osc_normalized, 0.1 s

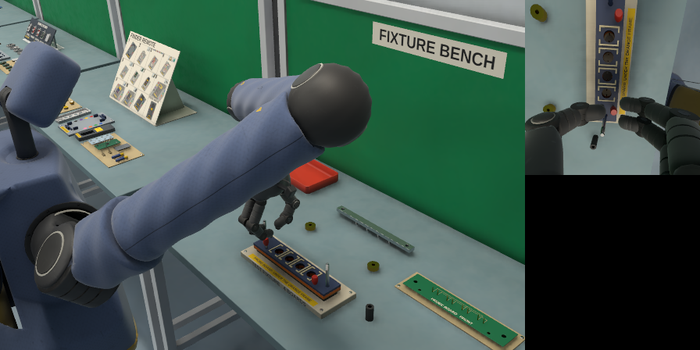R 536 -136 109, 1 0 -100, -99 -13 -1, 19, tips 0 -21 158, 15 20 160, -15 20 160. Base. Camera -38 -1177 927, 41 77 -49, 87 -50 -5

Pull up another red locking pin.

[0.015, -0.100, 0.016, 0.000, 0.000, 0.000, 0.75, 0.000, 0.000, 0.000, 0.000, 0.000, 0.000, 0.000, 0.000, 0.000, 0.000, 0.000, 0.000]
